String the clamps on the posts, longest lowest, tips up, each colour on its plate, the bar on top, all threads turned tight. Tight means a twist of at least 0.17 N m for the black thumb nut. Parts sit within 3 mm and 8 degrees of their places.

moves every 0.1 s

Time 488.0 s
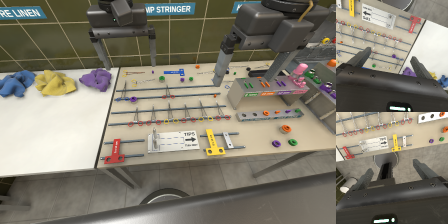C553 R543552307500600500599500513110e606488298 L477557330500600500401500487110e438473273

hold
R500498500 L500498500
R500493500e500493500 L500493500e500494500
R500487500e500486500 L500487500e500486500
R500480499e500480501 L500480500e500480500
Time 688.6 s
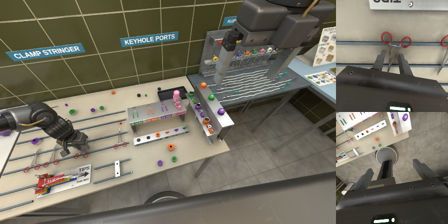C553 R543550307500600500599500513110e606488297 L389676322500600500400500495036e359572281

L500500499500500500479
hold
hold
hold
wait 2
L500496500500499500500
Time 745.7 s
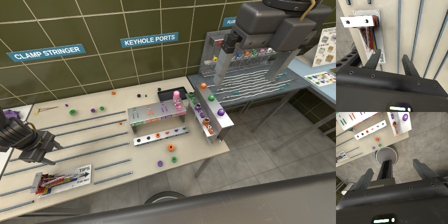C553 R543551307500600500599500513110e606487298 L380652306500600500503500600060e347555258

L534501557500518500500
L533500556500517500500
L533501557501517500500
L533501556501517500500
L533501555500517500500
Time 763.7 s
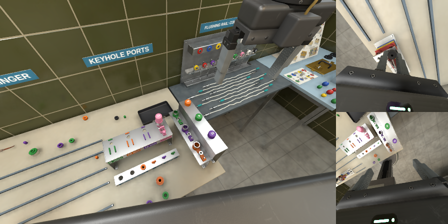C553 R543549307500600500599500513110e606487297 L357653221500600500535500594024e360545173

L501500500500558500500
L501500500500558500500e500499500
L500500500500557500500
L500500500500557500500
L501500500500558500500e499498502
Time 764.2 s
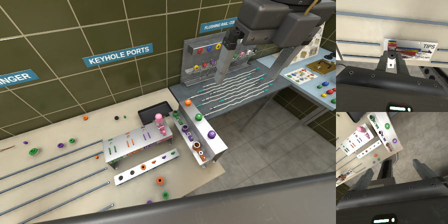C553 R543550307500600500599500513110e606487297 L357654220500600500596500528024e359544174

L501500500500557500500
L501500501500557499500e499501502
L501500501500558500500
L501500501500556500500
L501500501500547500500e499499502
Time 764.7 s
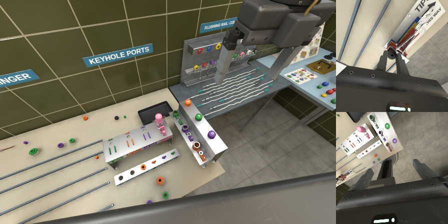C553 R543550307500600500599500513110e606487297 L356654221499600500575501434024e359543175

L501500501500536500500
L501500500500520499500
hold
L501500500500501500500
hold
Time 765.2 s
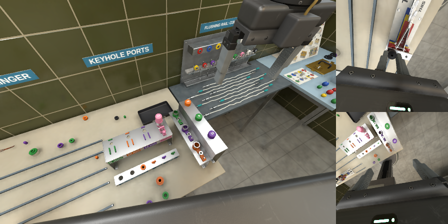C553 R543550307500600500599500513110e606487297 L356654221500600500549500413024e359543175

hold
L501500500500488500510
L501500500500474500500e500502500
L501500500500460500500
L500500500500450500500e501505498
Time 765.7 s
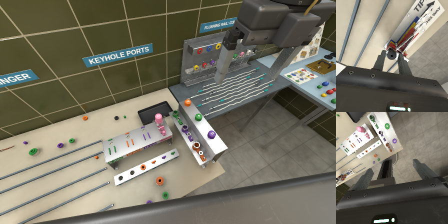C553 R543550307500600500599500513110e606487297 L356654221500600500580500440034e359543175

L500500500500445500500
L500500500500444500500
L500500500500444500500e501502497
L500500500500444500500
L500500500500444500500e501504498
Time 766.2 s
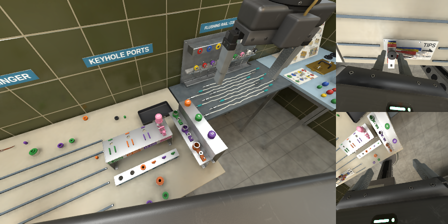C553 R543550307500600500599500513110e606487297 L356654221500600500597500524034e359545174

L501500500500444500500
L501500501500445500500e501502497
L500500500500444500500
L500500500500445500500e501502498
L500500500500444500500
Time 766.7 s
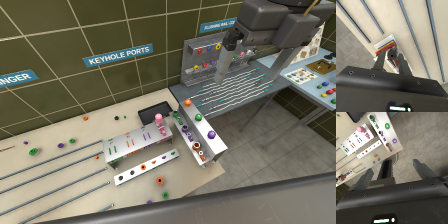C553 R543550307500600500599500513110e606487297 L357654221500600500524500597034e359546173

L500500501500444500500e501504498
L500500500500444500500
L500500500500444500500e501505499
L500500500500444500500
L500500501500444500500e501502497
